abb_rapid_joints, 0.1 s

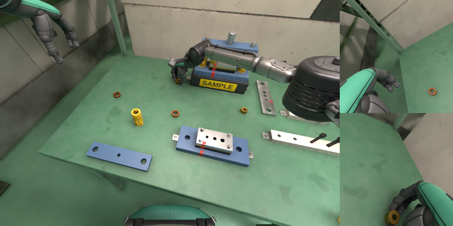R joints 89 16 -97 53 82 -41 11, 688 -40 17, 0 0 -100, 87 50 0, 23, tips 15 26 124, 23 65 125, 6 65 125, -10 40 66, -21 39 59. L joints 96 71 -67 113 -106 82 -140, 517 287 260, -1 1 -100, -100 0 1, 71, tips 15 -4 124, 24 -89 125, 6 -89 125, -10 -40 66, -21 -39 59. Torso joints 236. Base. Head 0 44. Camera 138 0 461, 62 0 -79, 0 -100 0
T_ROB_R: MoveAbsJ [88.7,16.3,-97.1,53.0,81.8,-40.7,11.3], vmax, fine, tool0;
T_ROB_R: g_MoveTo 23.4;
T_ROB_R: Set_thumb [15.4,26.3,124.1];
T_ROB_R: Set_index [23.5,64.9,125.4];
T_ROB_R: Set_middle [5.9,64.5,125.2];
T_ROB_R: Set_ring [-9.7,40.3,65.9];
T_ROB_R: Set_little [-21.0,38.8,59.4];
T_ROB_L: MoveAbsJ [95.8,71.0,-67.0,112.6,-106.3,82.4,-139.8], vmax, fine, tool0;
T_ROB_L: g_MoveTo 70.6;
T_ROB_L: Set_thumb [15.2,-3.7,124.3];
T_ROB_L: Set_index [23.6,-89.3,125.3];
T_ROB_L: Set_middle [5.9,-89.3,125.4];
T_ROB_L: Set_ring [-10.2,-40.5,65.9];
T_ROB_L: Set_little [-21.1,-39.3,59.2];
Set_torso [236.1];
Set_base [0.0,0.0,0.0];
Set_head [0.1,44.2];

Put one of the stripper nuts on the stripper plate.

T_ROB_R: g_MoveTo 16.1;
T_ROB_R: Set_thumb [15.4,29.8,124.1];
T_ROB_R: Set_index [23.5,60.0,125.4];
T_ROB_R: Set_middle [5.9,59.5,125.2];
T_ROB_R: Set_ring [-9.7,40.3,66.0];
T_ROB_R: Set_little [-21.4,38.8,58.6];
T_ROB_L: g_MoveTo 70.5;
T_ROB_L: Set_thumb [15.2,-4.0,124.3];
T_ROB_L: Set_index [23.6,-89.4,125.2];
T_ROB_L: Set_middle [5.9,-89.5,125.4];
T_ROB_L: Set_ring [-10.2,-40.5,66.0];
T_ROB_L: Set_little [-21.5,-39.3,58.6];
Set_base [0.1,0.1,0.0];
